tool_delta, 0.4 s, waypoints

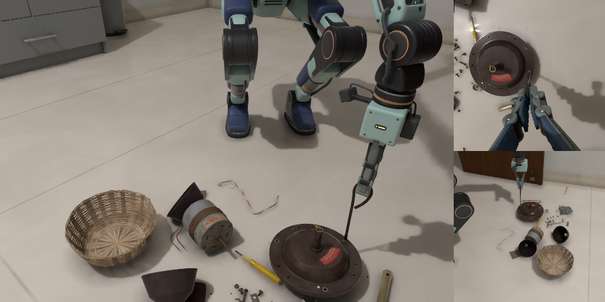R 275 424 559, -3 100 2, 54 0 84, 4. Camera 636, 0 53 85, 100 0 0

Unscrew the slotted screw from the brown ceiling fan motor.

R507501502501495483496
